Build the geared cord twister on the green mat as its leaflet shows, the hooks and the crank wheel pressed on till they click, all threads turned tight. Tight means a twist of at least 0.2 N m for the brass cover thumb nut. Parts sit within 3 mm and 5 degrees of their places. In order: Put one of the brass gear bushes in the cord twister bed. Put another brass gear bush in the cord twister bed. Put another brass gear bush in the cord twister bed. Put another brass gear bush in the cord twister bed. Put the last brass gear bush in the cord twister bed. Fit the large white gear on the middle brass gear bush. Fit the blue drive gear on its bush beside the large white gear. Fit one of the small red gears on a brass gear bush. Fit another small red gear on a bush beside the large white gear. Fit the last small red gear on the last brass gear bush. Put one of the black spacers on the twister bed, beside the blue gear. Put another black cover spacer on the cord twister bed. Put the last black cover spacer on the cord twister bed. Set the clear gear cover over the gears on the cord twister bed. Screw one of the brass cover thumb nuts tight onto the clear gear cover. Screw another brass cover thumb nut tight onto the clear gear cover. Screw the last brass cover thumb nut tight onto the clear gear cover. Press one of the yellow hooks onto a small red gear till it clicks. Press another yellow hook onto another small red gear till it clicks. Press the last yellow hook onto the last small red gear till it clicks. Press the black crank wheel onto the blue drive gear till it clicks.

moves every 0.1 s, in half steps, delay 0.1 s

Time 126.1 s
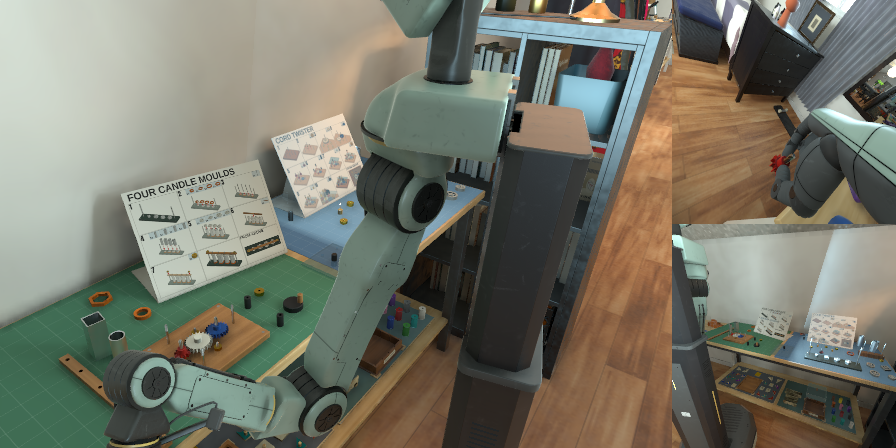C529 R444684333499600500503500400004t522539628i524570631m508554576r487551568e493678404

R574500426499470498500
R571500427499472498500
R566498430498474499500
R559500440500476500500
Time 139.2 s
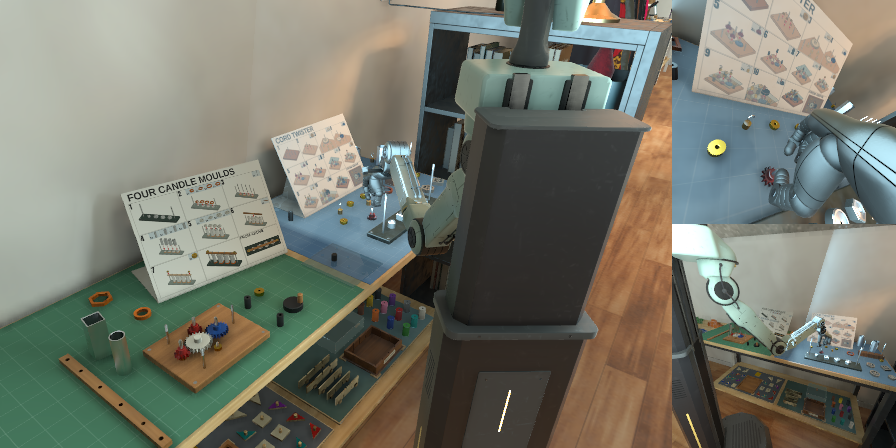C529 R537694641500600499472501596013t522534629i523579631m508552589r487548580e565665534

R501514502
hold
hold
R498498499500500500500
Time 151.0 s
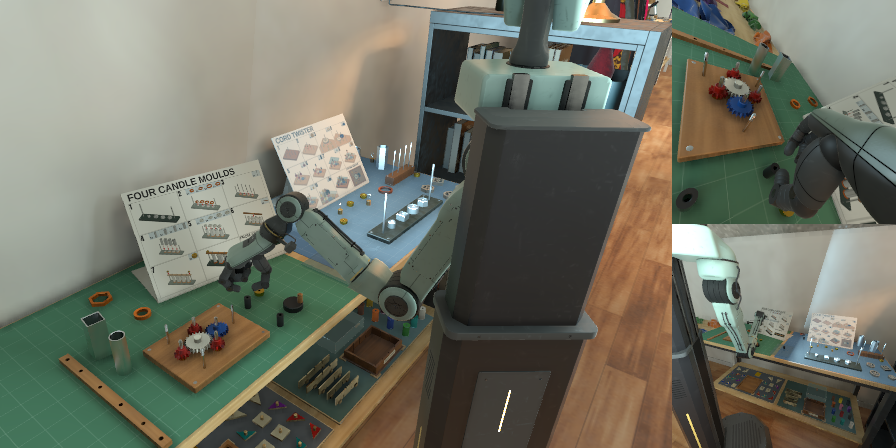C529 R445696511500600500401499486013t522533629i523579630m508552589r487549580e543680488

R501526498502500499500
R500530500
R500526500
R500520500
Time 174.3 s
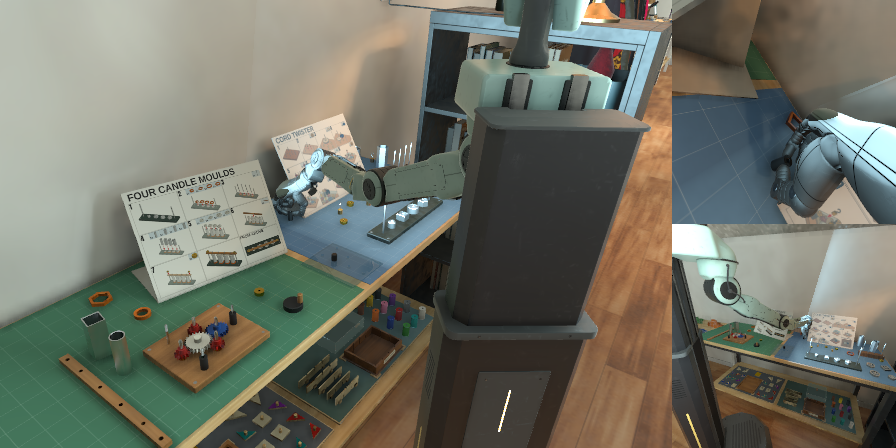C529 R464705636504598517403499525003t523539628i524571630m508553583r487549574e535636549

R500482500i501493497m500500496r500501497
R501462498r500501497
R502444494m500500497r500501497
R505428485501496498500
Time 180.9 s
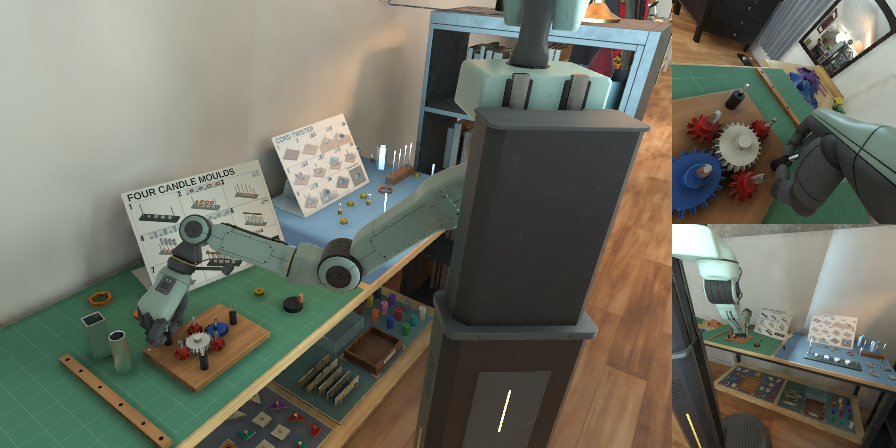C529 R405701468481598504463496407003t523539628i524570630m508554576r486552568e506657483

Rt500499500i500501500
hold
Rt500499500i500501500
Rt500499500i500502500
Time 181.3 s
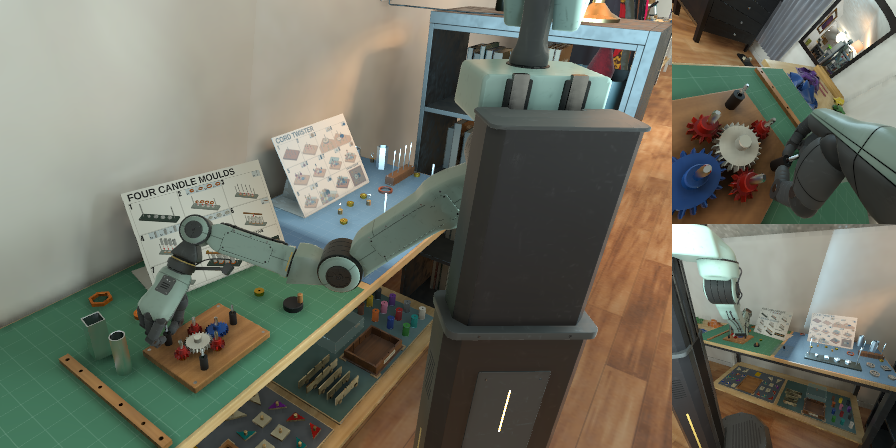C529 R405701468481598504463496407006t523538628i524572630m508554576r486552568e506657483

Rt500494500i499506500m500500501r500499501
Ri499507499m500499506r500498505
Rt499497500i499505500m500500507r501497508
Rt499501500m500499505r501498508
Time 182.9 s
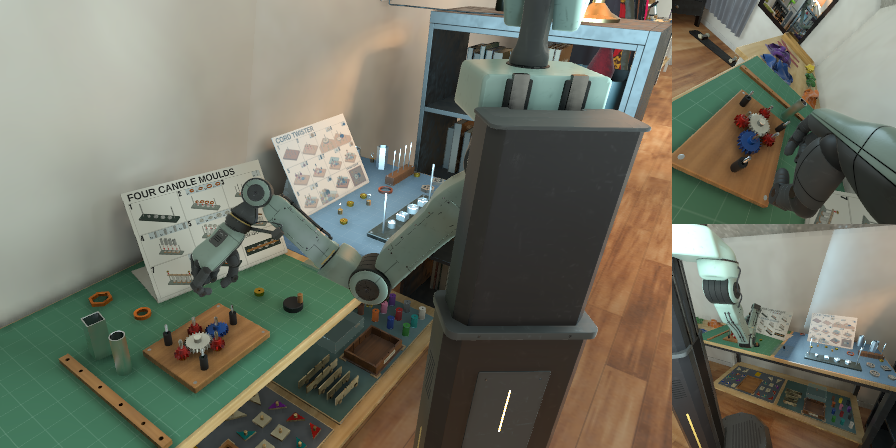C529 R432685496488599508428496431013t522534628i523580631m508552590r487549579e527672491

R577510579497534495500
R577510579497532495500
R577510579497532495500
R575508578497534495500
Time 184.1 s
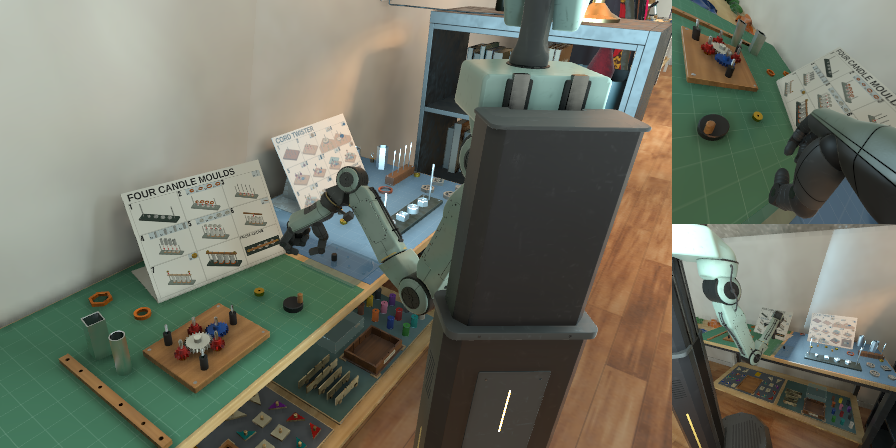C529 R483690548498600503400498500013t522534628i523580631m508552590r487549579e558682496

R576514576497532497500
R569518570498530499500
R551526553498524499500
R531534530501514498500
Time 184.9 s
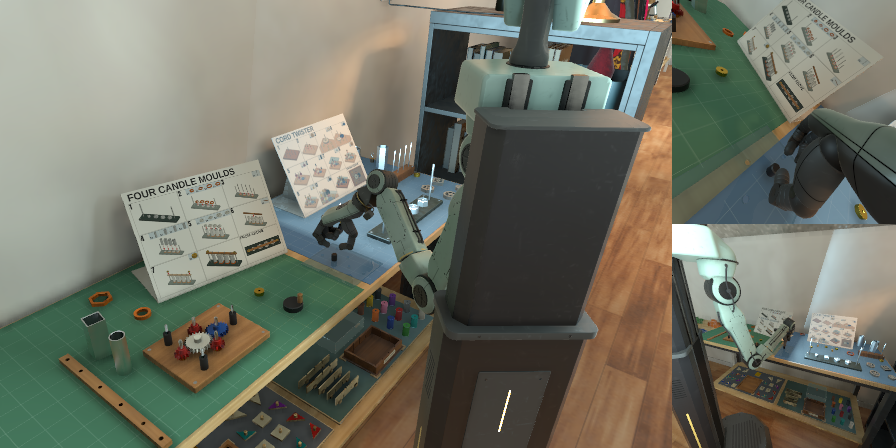C529 R503698568499600500404499530013t522534628i523580631m508552590r487549579e566684497

hold
R499508502498500499500
R499520504
R499528504
R499528502501500498500
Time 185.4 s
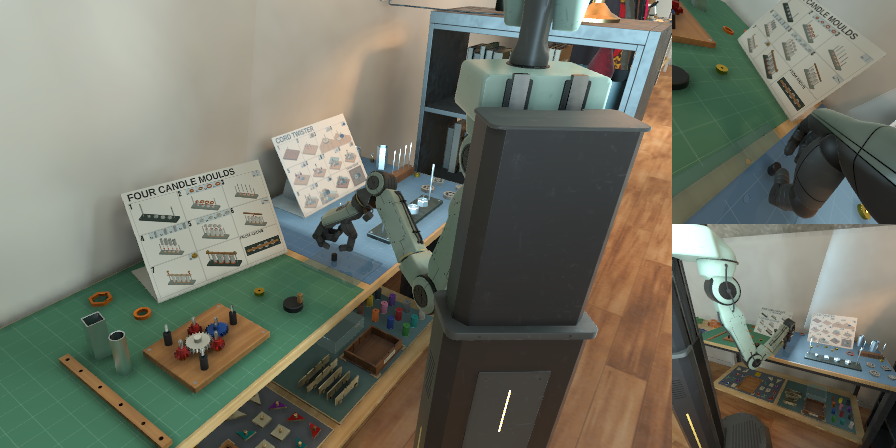C529 R503700569500600500404500529013t522534628i523580631m508552590r487549579e566684497

R500522500
R500516500
R500514500
R500510500
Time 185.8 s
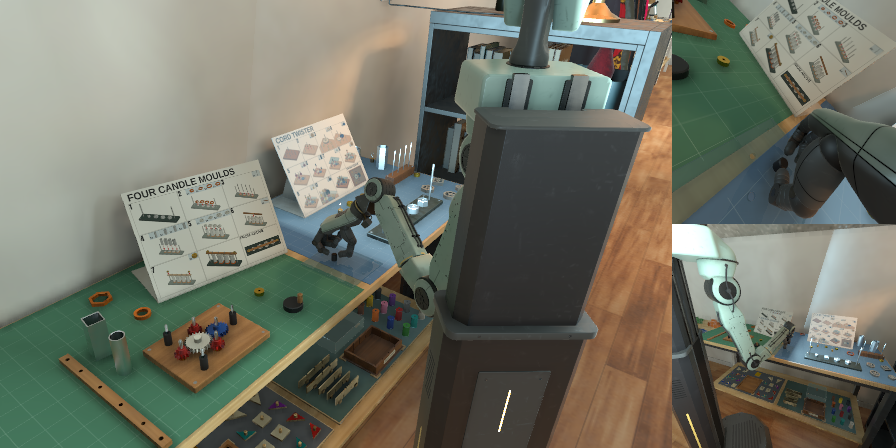C529 R503705569500600500404500529013t522534628i523580631m508552590r487549579e567684495

R500506500
hold
hold
hold
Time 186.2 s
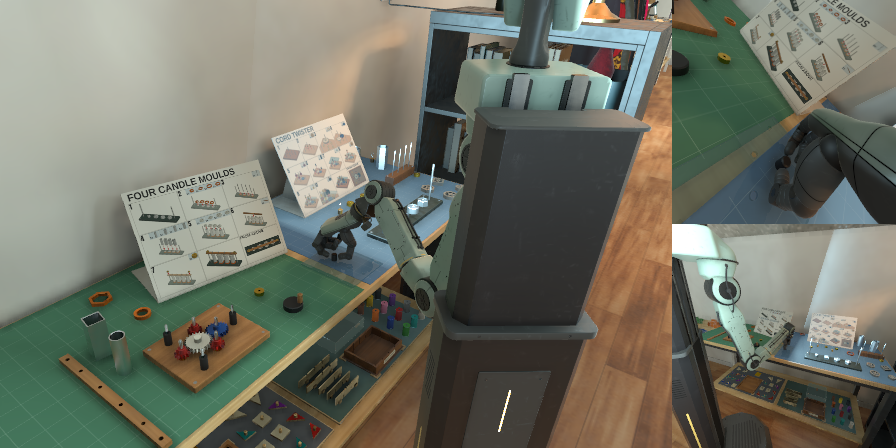C529 R503706569500600500404500529013t522534628i523580631m508552590r487549579e567684494

Rt500503500i500496500
Rt500504500i501495500
Ri501495500
Rt500502500i501495500
Rt500497500i500495500
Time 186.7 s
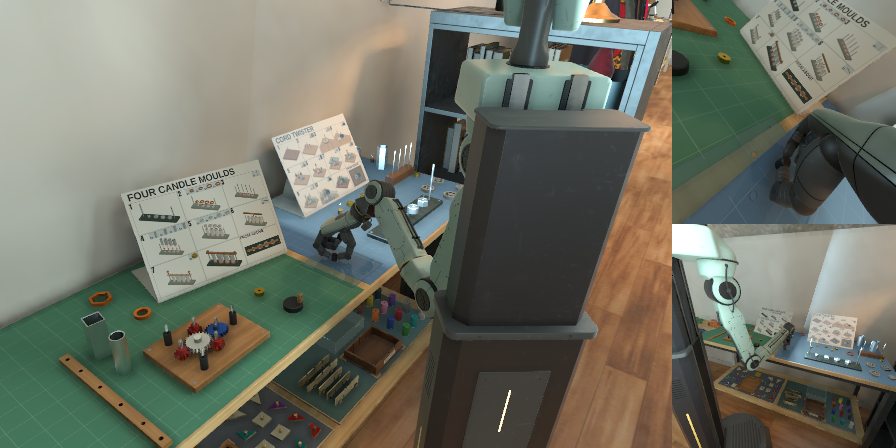C529 R503706569500600500404500529007t522537628i524574631m508552590r487549579e567684494

Ri500495500
Rt500499500i500499500
Rt501505499i501497498m500500498r500500499
Rt501509497i501494496m500499496r500500496
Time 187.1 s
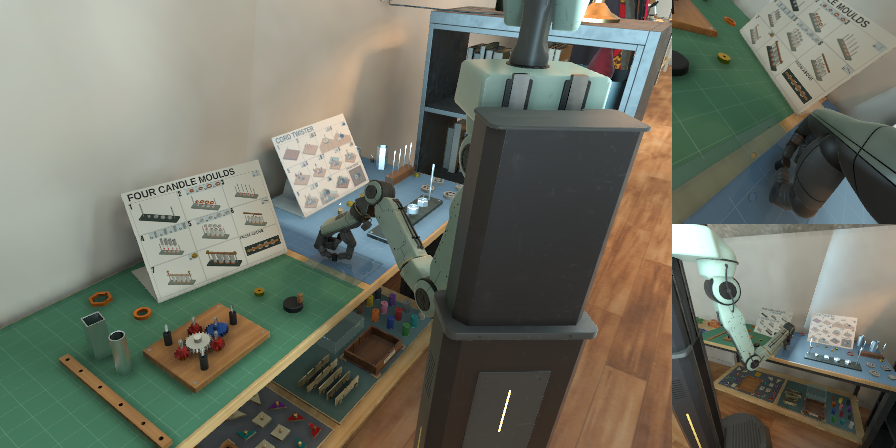C529 R503706569500600500404500529007t522535628i524571631m508553590r487549579e567684494

Rt501510496i501492495
Rm500500496r500500496
R500498500t501509497i502491496m500500496r500500497
R501492498t501509497m500500496r500500497
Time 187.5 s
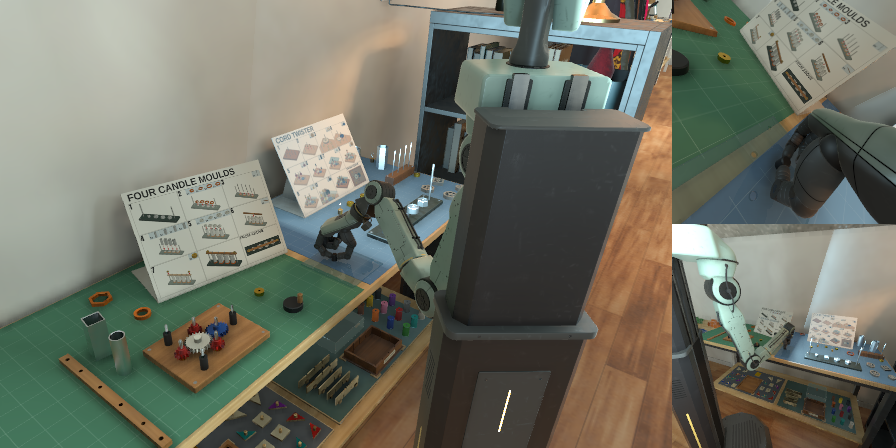C529 R503707569500600500404500529003t522538628i524570630m508552584r487549574e567684494

R501484498m500500496r500501497
R500468500m500500496r500501497
R500452500
R491444489498494499500m500501497r500501497
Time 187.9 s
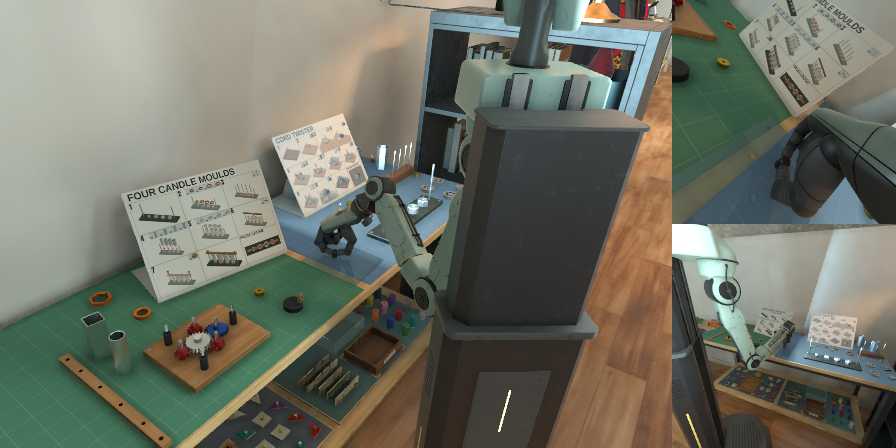C529 R503702569500600500404500529003t522538628i525570630m508552579r487550571e567684495

R475446470498486499500
R463458456498480499500
R457474448498476499500m500501499r500501499
R456486443498474501500
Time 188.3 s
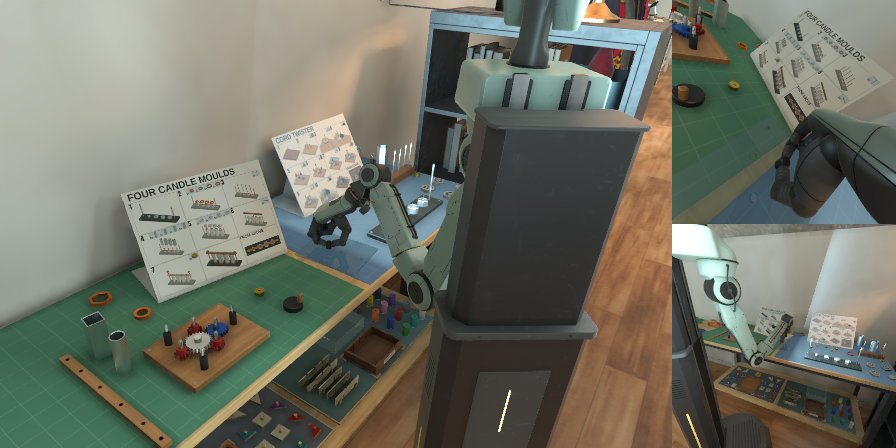C529 R497691561500600500402500518004t522538628i525570630m508553577r487551568e563682499

R456490443498474501500
R456488443498474499500
R456488443498474499500
R456490443498476501500
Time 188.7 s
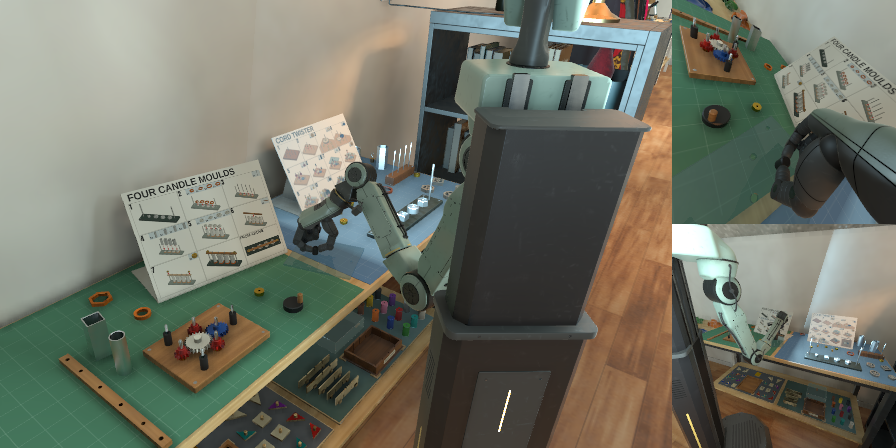C529 R487689549501600499400501498004t522538628i525570630m508554576r487551567e559682499

R456490443498476501500
R456490443498474501500
R456490443498474501500
R456490443498476499500
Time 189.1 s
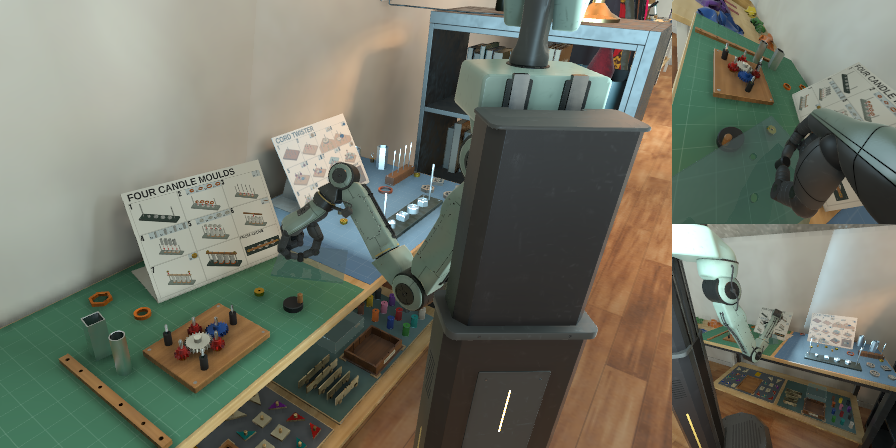C529 R477687536500600498402500478004t522538628i525570630m508554576r487551567e554681498

R456488443498476499500
R456488443498474501500
R456488443498474501500
R456490443498476499500
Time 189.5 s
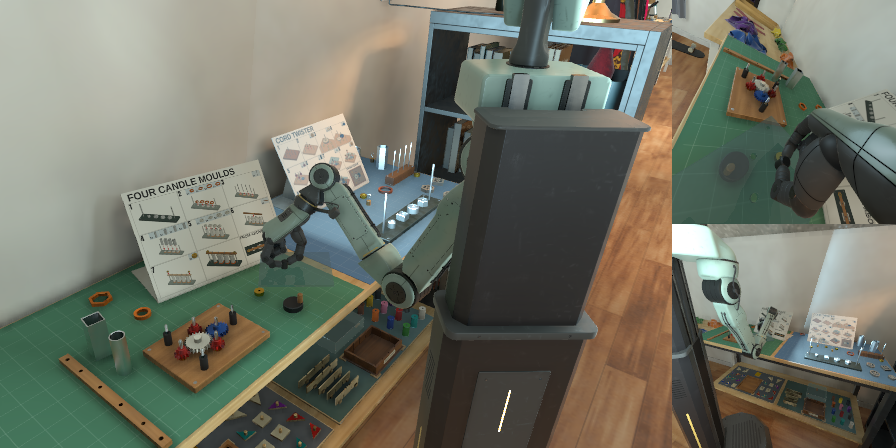C529 R467685523501600498408500460004t522538628i525570630m508554576r487551567e547679498

R456490443498476499500
R456488443498474499500
R456488443498474501500
R456490443498476501500
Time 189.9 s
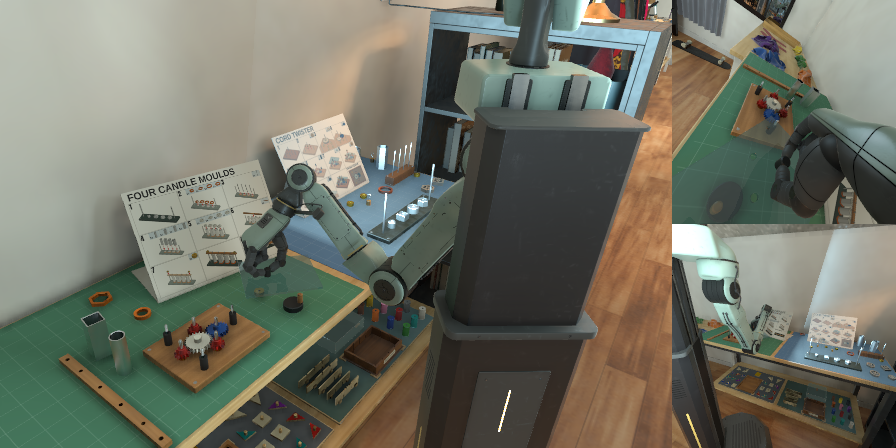C529 R457683510502600497418500442004t522538628i525570630m508554576r487551567e539676497

R456490443500476500500
R456488443500476500500
R456488443498476499500
R456488443498474499500
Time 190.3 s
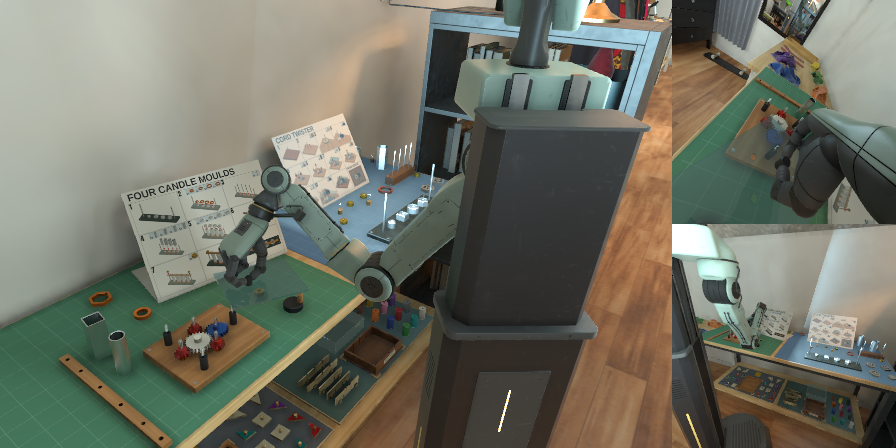C529 R447681497503600497431500428004t522538628i525570630m508554576r487551567e529672495

R456488443498474501500t502510495i501491496
R456488443498476501500
R456490443500476500500
R456490443500476500500
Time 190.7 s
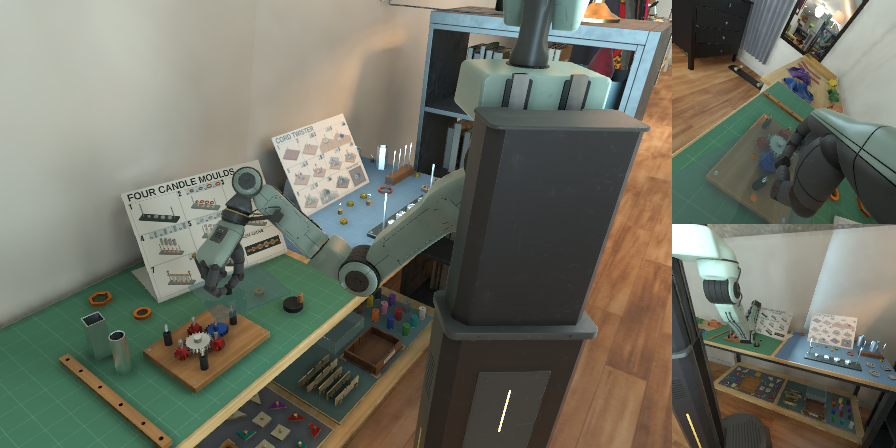C529 R437679484504600497446499416004t523538628i524570630m508554576r487551567e519666492

R456488443500476500500
R456492443500476500500
R458498444498476501500
R467510455498480501500
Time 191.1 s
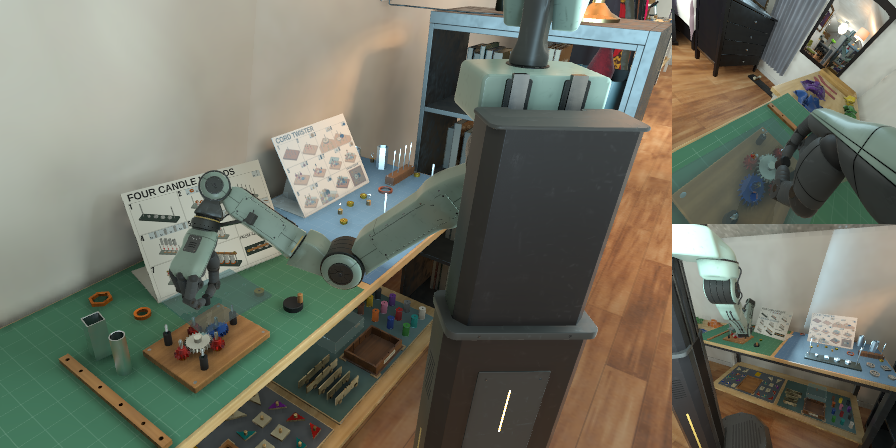C529 R427678472505600498464500407004t523538628i524570630m508554576r487551567e508658487

R479522473500490500500
R491522489500496500500
hold
R502498501
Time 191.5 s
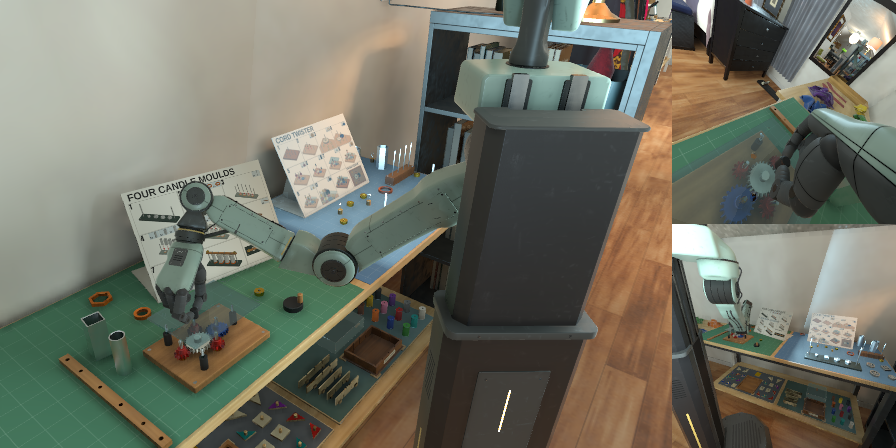C529 R423682466506600497471499404004t523538628i524570630m508554576r487551567e503654485

hold
hold
hold
R500504500502500501500
R500510500502502501500
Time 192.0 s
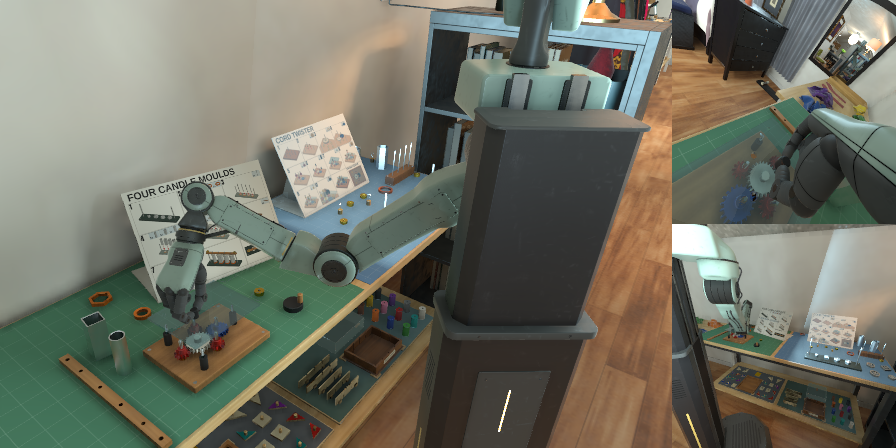C529 R423682466505600497471499404004t523538628i524570630m508554576r487551567e504654485

R501514498
R501512498502502501500
R501512498
R502512499502500499500
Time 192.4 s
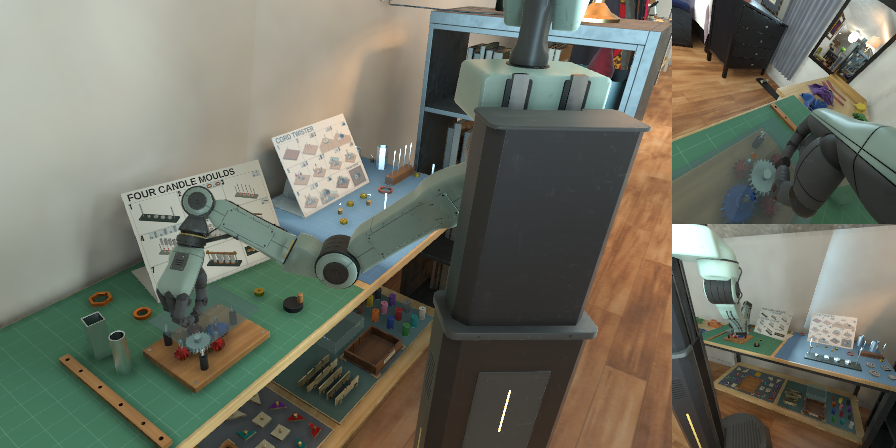C529 R423685466505600498470500405004t523538628i524570630m508554576r487551567e505655484

R502512499
R500508500
R500506500
R500504500
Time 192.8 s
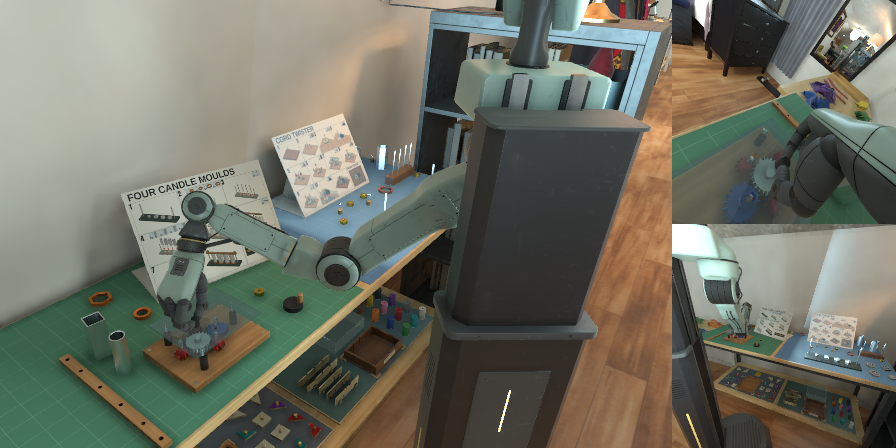C529 R423688466505600499470501405004t523538628i524570630m508554576r487551567e505656484

R502504501
R500506500
R500510500
R500512500
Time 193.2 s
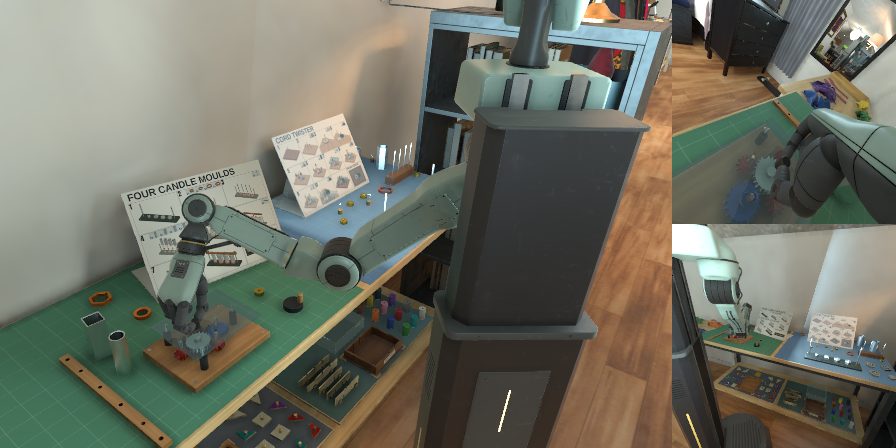C529 R423689466505600499470501405004t523538628i524570630m508554576r487551567e506656484

R502514501
R502514501
R500512500
R500508500
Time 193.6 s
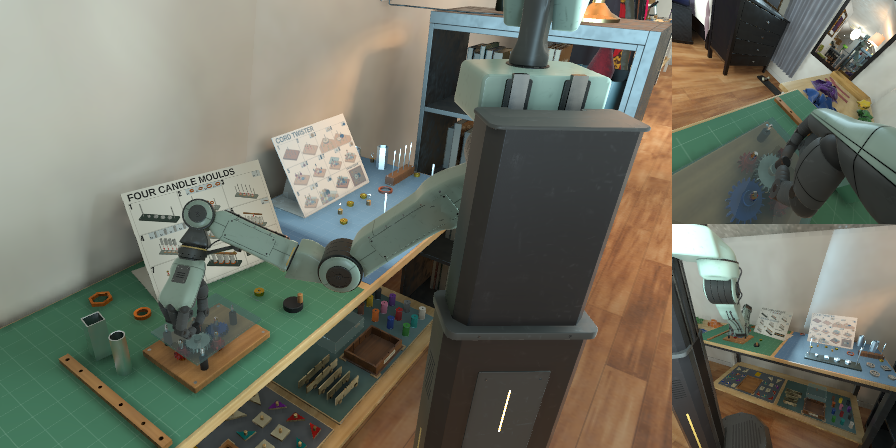C529 R423693466505600499470501405004t523538628i524570630m508554576r487551567e506657483

hold
hold
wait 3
R502498499
hold
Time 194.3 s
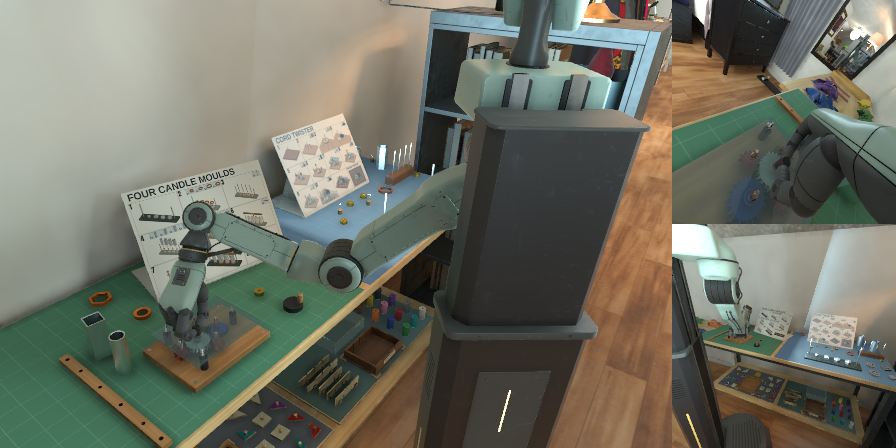C529 R423694466505600499470501405004t523538628i524570630m508554576r487551567e507657483

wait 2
Rt500505498i501495498
Rt501500500i500499500
Rt500499500i500501500
hold
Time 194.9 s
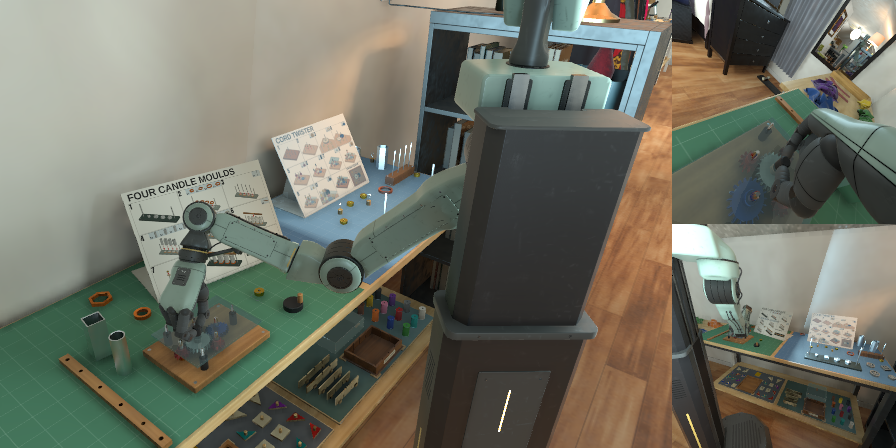C529 R423694466505600499470501405006t523537629i524571631m508554576r487551567e507658483

R500500500t500499499i500501499
hold
Rt500495500i499505500m500500501r500500501
Rt500494500i499508500m500499506r500498506
Rt500497500i499506500m500500507r500499506
Rt500501500m500500507r500499507
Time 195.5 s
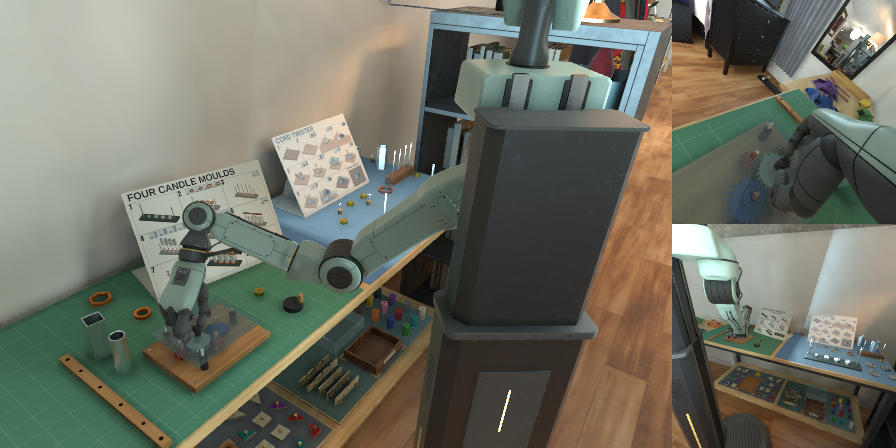C529 R423694466505600499470501405015t523531628i523578630m508553580r487550571e507657483

R500492500t500503500m500500507r500499506
R500476500m500499506r500498505
R500458500r500499503
R502444501
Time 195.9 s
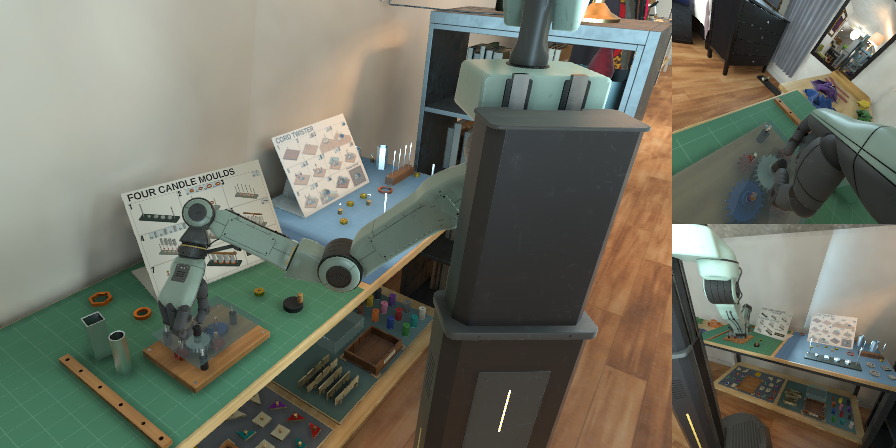C529 R423690466505600499470501405013t523534628i523579630m508553589r487548579e506657483

R502452501
R500478500500500500500
hold
hold
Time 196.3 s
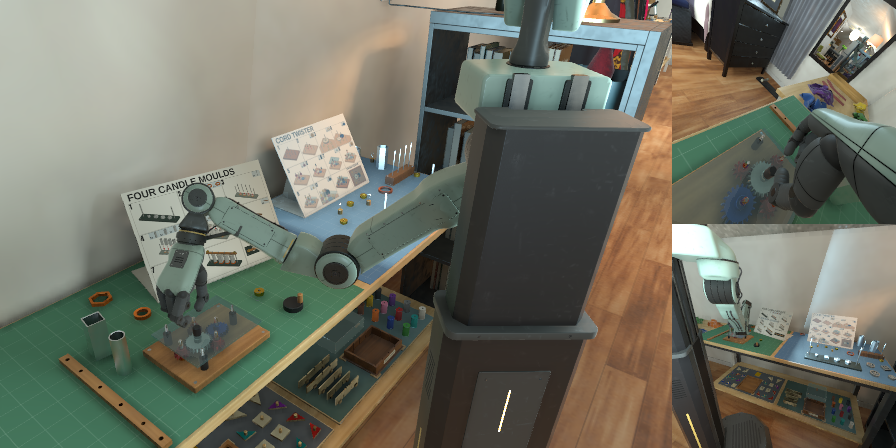C529 R423682466505600499470501405012t523534628i523579630m508552589r487548579e504655484

hold
Rt500500501
Rt500497505i500505507m499500505
Rt500485516i500519517m499502524
Rt499471519i504535518m498527549
Rt501463513i505536509m500564551
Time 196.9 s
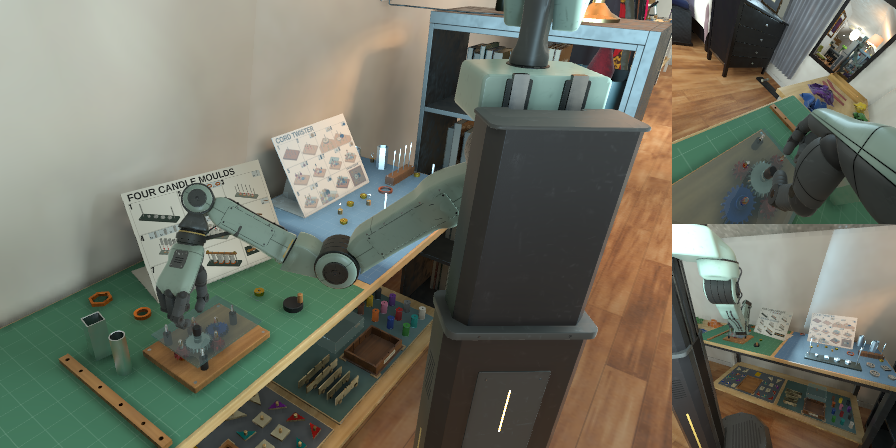C529 R423683466505600499470501405021t523529636i523587640m508552599r487548579e504655484

Rt499471504i506520502m501561531
Rt498485499i504506500m502540509
Rt497493498i503503499m501518500
hold
